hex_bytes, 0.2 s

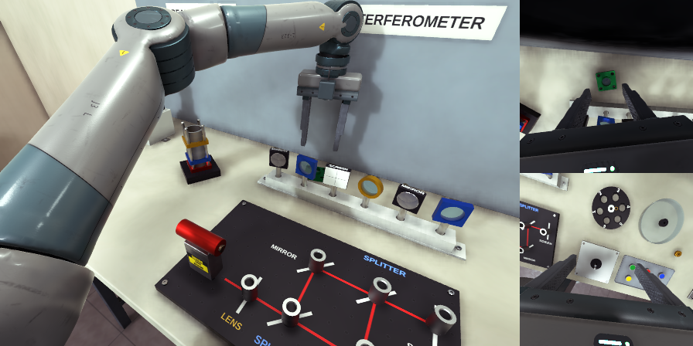R 465 156 52, 0 100 0, 92 0 -39, 128. L 149 296 560, 0 100 0, 95 0 -32, 68. Base. Head 23 35. Camera 396, 0 57 82, 100 0 0

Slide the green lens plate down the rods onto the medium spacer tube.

8008008008008008000007FF80091C800800800779800800800800800
